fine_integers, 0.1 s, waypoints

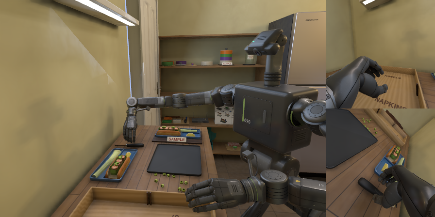R 491 -509 913, 1 -1 -100, 38 92 0, 38, tips 16 20 124, 21 74 125, 5 72 125, -13 71 121, -28 74 110. L 488 181 1003, 58 -58 -57, -79 -22 -58, 29, tips 15 -25 125, 21 -69 126, 4 -69 125, -12 -70 121, -27 -72 109. Base. Camera 761 615 1404, -37 -89 -26, -92 39 -2
49126,-50922,91263,6114,30695,-90,3792,1553,2023,12429,2150,7390,12530,465,7241,12506,-1251,7066,12120,-2818,7363,10968,48828,18079,100295,-19749,19647,-14515,2926,1488,-2472,12464,2081,-6917,12551,438,-6879,12542,-1244,-6968,12125,-2691,-7186,10918,0,0,0

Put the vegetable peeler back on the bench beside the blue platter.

46895,-51068,95263,6121,30708,-73,4117,1480,1852,12426,2152,7471,12525,365,7541,12506,-1250,7588,12121,-2806,7763,10947,48782,18068,100310,-19843,19684,-14374,2945,1477,-2484,12464,2083,-6922,12549,440,-6846,12542,-1240,-6884,12123,-2697,-7201,10919,23,16,0
